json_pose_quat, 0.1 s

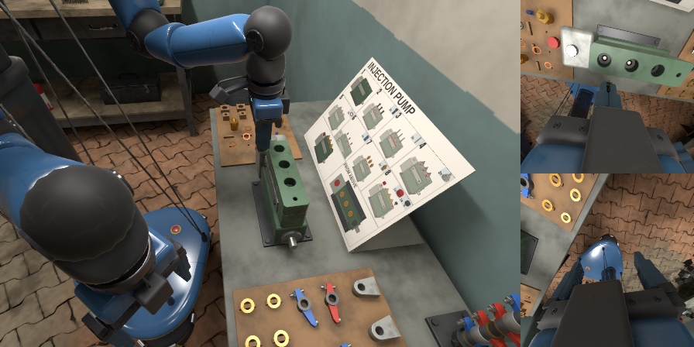R 332 -360 182, 0 0 -100, -50 -87 0, 94. L 463 -24 198, 0 0 -100, 23 -97 0, 5. Base. Camera 476 -474 590, -2 67 -74, 100 7 3
{"right": {"position": [0.332, -0.360, 0.182], "rotation": [0.000, -0.966, 0.259, 0.000], "gripper": 0.094}, "left": {"position": [0.463, -0.024, 0.198], "rotation": [0.002, -0.993, -0.118, 0.001], "gripper": 0.005}, "base": [0.000, 0.000, 0.000]}

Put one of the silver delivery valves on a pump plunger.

{"right": {"position": [0.333, -0.360, 0.182]}, "left": {"position": [0.495, -0.064, 0.198], "rotation": [0.000, -0.993, -0.117, -0.001], "gripper": 0.000}}
